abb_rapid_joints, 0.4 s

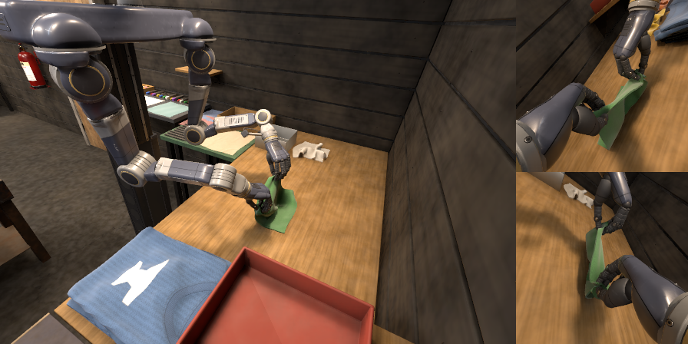R joints -71 15 60 87 24 -67 -57, 433 46 891, 6 12 -99, 46 87 14, 3, tips 15 42 122, 21 59 125, 4 61 126, -13 54 122, -28 56 109. L joints 45 -3 -24 106 38 -76 -57, 432 198 935, 14 -10 -98, -80 57 -18, 2, tips 16 -43 121, 21 -61 125, 4 -60 125, -12 -55 122, -28 -57 110. Torso joints 711. Base. Camera 701 -535 1469, -36 75 -55, 89 46 5
T_ROB_R: MoveAbsJ [-70.8,15.1,59.7,86.6,23.7,-66.9,-57.3], vmax, fine, tool0;
T_ROB_R: g_MoveTo 3.3;
T_ROB_R: Set_thumb [14.5,42.0,121.8];
T_ROB_R: Set_index [20.9,59.1,125.1];
T_ROB_R: Set_middle [4.1,61.3,125.6];
T_ROB_R: Set_ring [-12.8,54.3,121.6];
T_ROB_R: Set_little [-27.8,56.0,109.5];
T_ROB_L: MoveAbsJ [45.2,-3.1,-24.2,105.7,38.1,-76.1,-57.3], vmax, fine, tool0;
T_ROB_L: g_MoveTo 2.3;
T_ROB_L: Set_thumb [16.1,-43.3,121.0];
T_ROB_L: Set_index [20.6,-60.8,125.3];
T_ROB_L: Set_middle [3.9,-60.4,124.9];
T_ROB_L: Set_ring [-12.5,-55.3,121.6];
T_ROB_L: Set_little [-27.7,-56.8,109.6];
Set_torso [711.1];
Set_base [0.0,0.0,0.0];

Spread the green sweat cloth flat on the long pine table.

T_ROB_R: MoveAbsJ [-75.6,8.3,58.5,85.4,28.6,-62.3,-57.1], vmax, fine, tool0;
T_ROB_R: g_MoveTo 0.0;
T_ROB_R: Set_thumb [17.2,53.1,117.6];
T_ROB_R: Set_index [20.3,48.5,121.2];
T_ROB_R: Set_middle [4.2,54.8,122.8];
T_ROB_R: Set_ring [-12.8,54.1,121.5];
T_ROB_R: Set_little [-27.7,56.9,109.5];
T_ROB_L: MoveAbsJ [46.7,-11.4,-20.3,105.5,37.8,-74.5,-66.8], vmax, fine, tool0;
T_ROB_L: g_MoveTo 0.0;
T_ROB_L: Set_thumb [16.6,-51.8,117.6];
T_ROB_L: Set_index [20.3,-50.4,122.2];
T_ROB_L: Set_middle [4.5,-56.0,122.9];
T_ROB_L: Set_ring [-12.5,-55.0,121.5];
T_ROB_L: Set_little [-27.6,-57.3,109.6];
Set_base [-0.1,-0.2,0.0];
